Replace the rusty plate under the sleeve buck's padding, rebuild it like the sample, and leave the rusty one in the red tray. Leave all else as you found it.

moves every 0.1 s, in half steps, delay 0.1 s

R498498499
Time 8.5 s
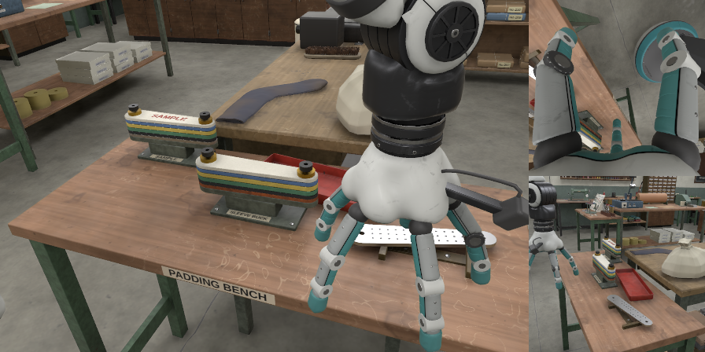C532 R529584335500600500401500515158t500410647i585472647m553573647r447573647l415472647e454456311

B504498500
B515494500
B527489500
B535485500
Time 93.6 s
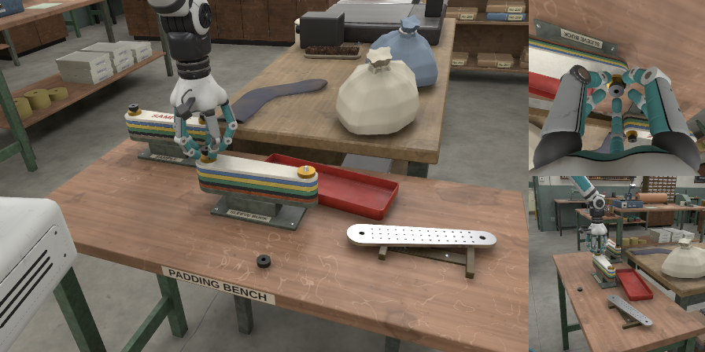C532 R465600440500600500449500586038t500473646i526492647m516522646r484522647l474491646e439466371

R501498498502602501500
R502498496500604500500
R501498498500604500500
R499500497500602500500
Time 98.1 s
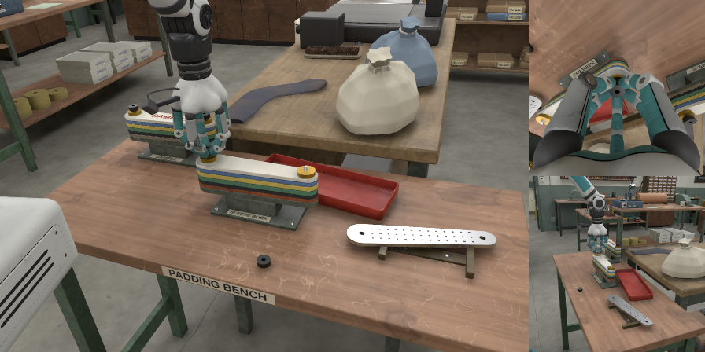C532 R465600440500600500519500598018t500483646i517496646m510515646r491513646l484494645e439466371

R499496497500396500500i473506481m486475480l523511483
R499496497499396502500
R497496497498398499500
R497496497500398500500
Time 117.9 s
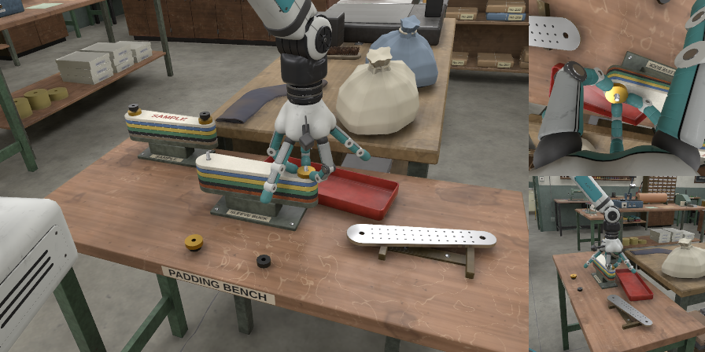C532 R513607421500600500446500584029t500477633i612463629m514519633r487518634l387463629e464474365

Ri494502505m495493494l507502506
R498496499t500509495i494502505m495493496r505494496l507502506
Ri494502505l506502505
R498494499i494502504l506502505
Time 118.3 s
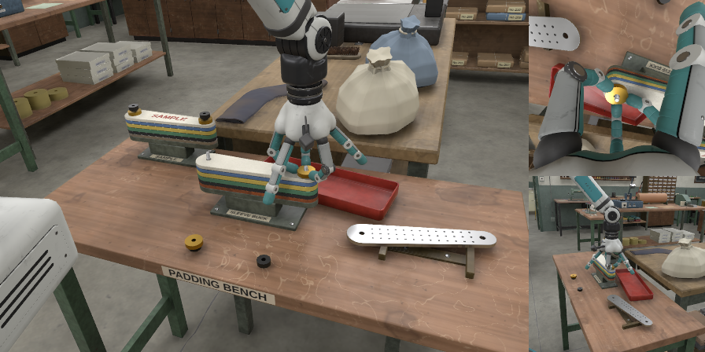C532 R513607421500600500446500584027t500479632i605466636m513518632r487517632l395466636e464475365

R499492497i494502504m495492495r506493495
R499488497i494502504
R499484497i493502504
R498480499
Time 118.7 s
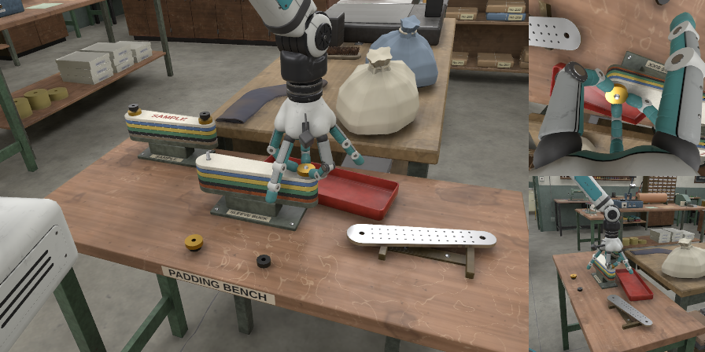C532 R513605421500600500446500584027t500479632i598468641m513518632r487517632l400467640e463474364

R498478499
R499476497i496501502r506494495
R499468497
R499452497
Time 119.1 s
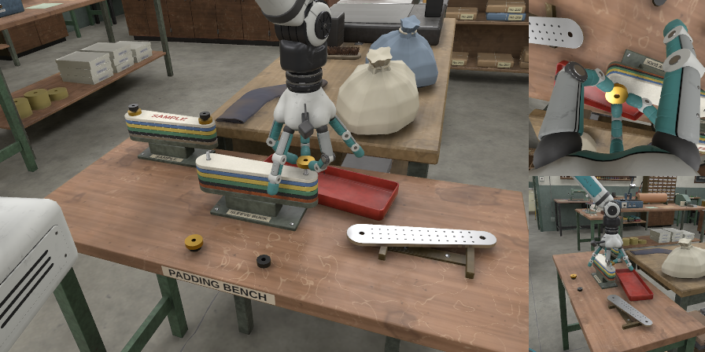C532 R513601421500600500446500584027t500479632i592470644m513518632r487517632l400467640e462472363

R494450493i498501501
R485462480
R474482462
R462496443
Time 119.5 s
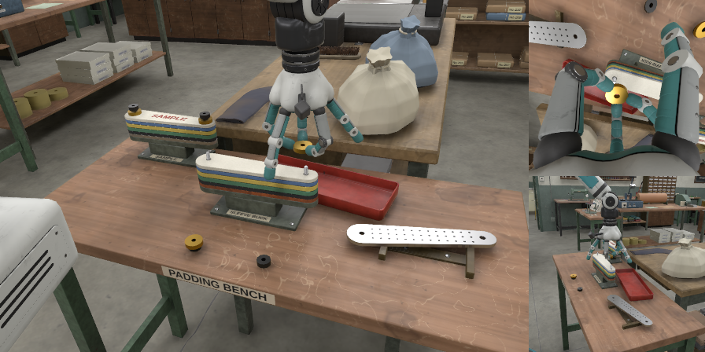C532 R511592418500600500446500584027t500479632i590471645m513518632r487517632l400467640e459466359

R451508429
R444516420
R445532422
R452554432
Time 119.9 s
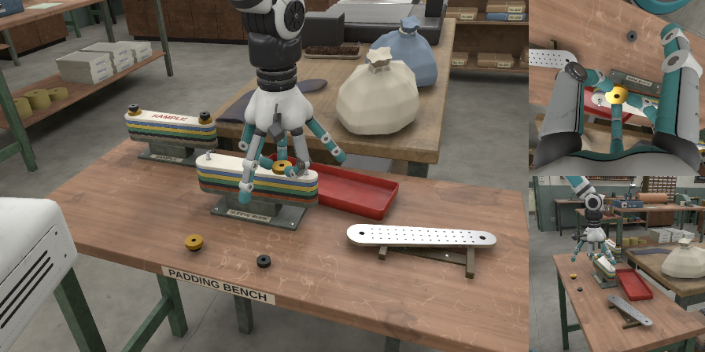C532 R502594405500600500446500584027t500479632i590471645m513518632r487517632l400467640e454459352

R464576449
R475590462
R483594475
R487592481
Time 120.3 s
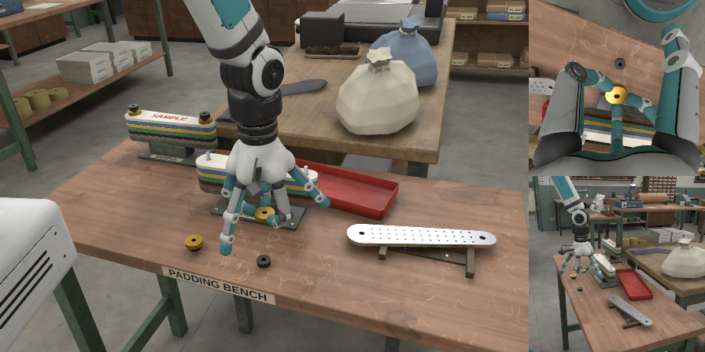C532 R493613393500600500446500584027t500479632i590471645m513518632r487517632l400467640e456461354

R491578487
R497556492
R499536497
R499524497
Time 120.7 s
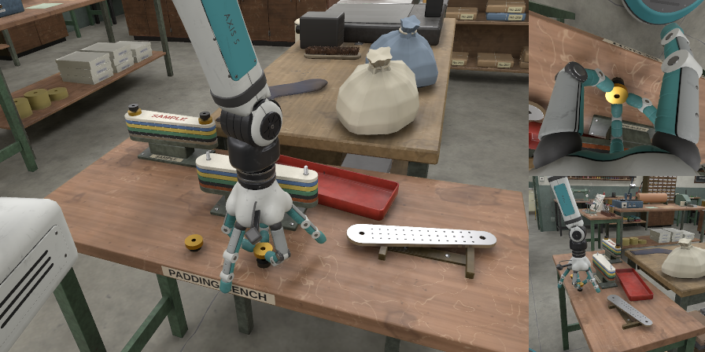C532 R492628391500600500446500584027t500479632i590471645m513518632r487517632l400467640e464471361

R498514499
hold
hold
hold
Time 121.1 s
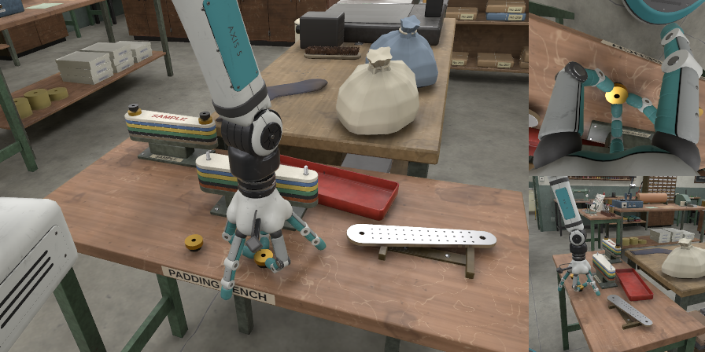C532 R492631391500600500446500584027t500479632i590471645m513518632r487517632l400467640e465474363

Rt500507495m496494496r504496496
Rt500502499m499498499r502498499
R499498497500498500500t500499500m500501500r500501500
hold
Rt500499500m500501500r499501500
